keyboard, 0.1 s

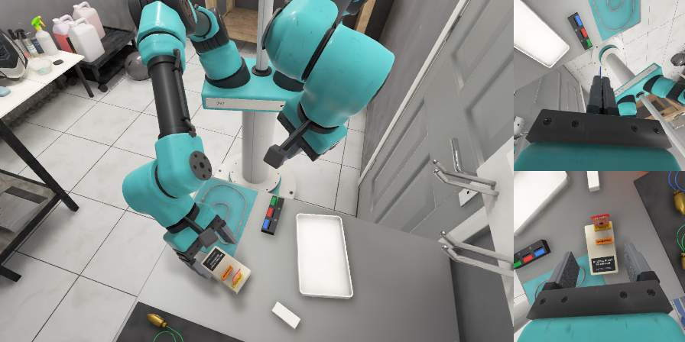R -59 548 215, 54 77 -34, -56 3 -83, 74. L 85 365 345, -18 96 23, -61 -29 74, 0. Camera 615, 3 78 62, 100 -4 0

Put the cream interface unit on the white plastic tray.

R> d1 f5 L> x1
